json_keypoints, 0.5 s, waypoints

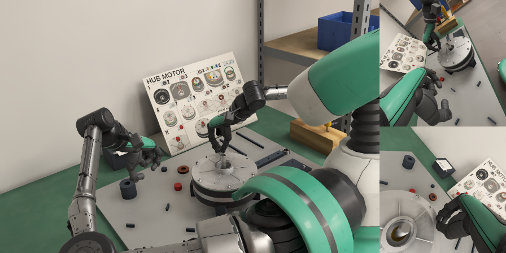R 548 -43 128, 3 1 -100, 94 33 3, 1, tips 15 38 124, 24 53 126, 6 55 125, -10 41 63, -22 40 57. L 485 236 191, -1 0 -100, -31 95 0, 16, tips 17 -25 106, 17 -69 108, 6 -44 74, -10 -40 66, -21 -39 60. Base. Camera -269 554 742, 76 -46 -46, -56 -83 -9
{"right": {"points": [543.8, -44.0, 248.4, 537.9, -46.4, 128.1, 557.4, -39.5, 128.8], "thumb": [15.3, 38.3, 124.1], "index": [23.6, 52.7, 125.6], "middle": [6.1, 55.2, 125.4], "ring": [-10.1, 40.9, 62.7], "little": [-21.8, 40.0, 56.6]}, "left": {"points": [485.4, 236.8, 311.3, 479.2, 253.6, 191.3, 490.1, 219.4, 191.4], "thumb": [17.2, -25.2, 106.4], "index": [17.0, -68.6, 107.7], "middle": [6.0, -43.6, 73.9], "ring": [-9.6, -40.4, 66.2], "little": [-21.1, -38.7, 59.8]}, "base": [0.0, 0.0, 0.000]}

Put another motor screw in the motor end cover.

{"right": {"points": [544.0, -45.0, 241.7, 538.3, -46.4, 121.4, 557.2, -39.7, 122.1], "thumb": [15.8, 40.3, 123.5], "index": [23.7, 50.4, 125.4], "middle": [6.1, 54.1, 124.5], "ring": [-10.2, 41.0, 63.1], "little": [-21.4, 39.5, 57.0]}, "left": {"points": [485.4, 236.7, 311.3, 479.3, 253.4, 191.3, 490.2, 219.4, 191.3], "thumb": [17.2, -24.9, 106.5], "index": [16.8, -68.6, 107.7], "middle": [6.0, -43.7, 74.1], "ring": [-9.6, -40.5, 66.2], "little": [-20.9, -38.7, 60.0]}, "base": [0.0, 0.1, 0.000]}
